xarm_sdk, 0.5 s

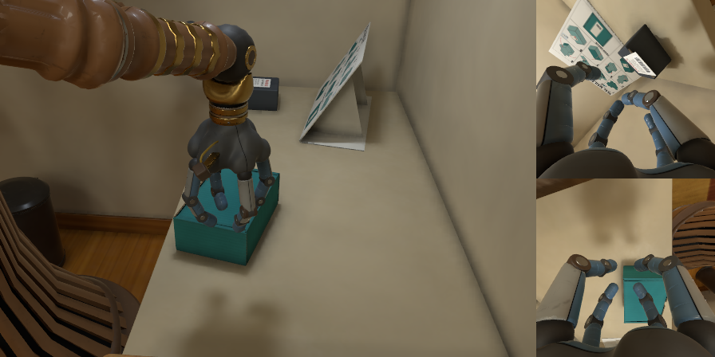R 443 -441 178, 0 0 -100, -14 99 0, 50, tips 0 -35 179, 35 0 179, 0 35 179, -34 0 179. L 671 426 163, 87 -36 -34, -31 13 -94, 1, tips 0 3 174, 70 0 179, 0 -17 175, -70 0 179. Base. Camera 251 -1121 689, 30 79 -53, 94 -34 3
right.set_servo_cartesian([443.4, -441.1, 177.8, -179.9, 0.1, -172.2])
right.set_gripper_position(217)
right.move_thumb(0.0, -34.7, 178.8)
right.move_index(34.8, -0.1, 179.2)
right.move_middle(0.5, 34.7, 179.1)
right.move_ring(-34.4, 0.2, 178.5)
left.set_servo_cartesian([671.3, 425.5, 163.2, -110.0, 0.1, -112.7])
left.set_gripper_position(3)
left.move_thumb(0.0, 3.2, 174.5)
left.move_index(69.9, 0.0, 178.8)
left.move_middle(0.3, -17.2, 175.2)
left.move_ring(-70.0, 0.2, 179.1)
base.move(0.0, 0.0, 0.0)

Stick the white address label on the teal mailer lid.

right.set_servo_cartesian([443.3, -441.0, 177.9, -179.9, 0.1, -172.2])
right.set_gripper_position(214)
right.move_thumb(0.0, -33.9, 178.4)
right.move_index(34.6, -0.1, 179.3)
right.move_middle(0.5, 34.6, 179.2)
right.move_ring(-35.0, 0.2, 178.7)
left.set_servo_cartesian([671.3, 425.5, 163.3, -110.0, 0.1, -112.7])
left.set_gripper_position(72)
left.move_thumb(0.0, 12.5, 177.2)
left.move_index(69.7, 0.0, 178.8)
left.move_middle(0.3, -24.3, 177.9)
left.move_ring(-69.8, 0.2, 179.1)
base.move(0.0, 0.1, 0.0)
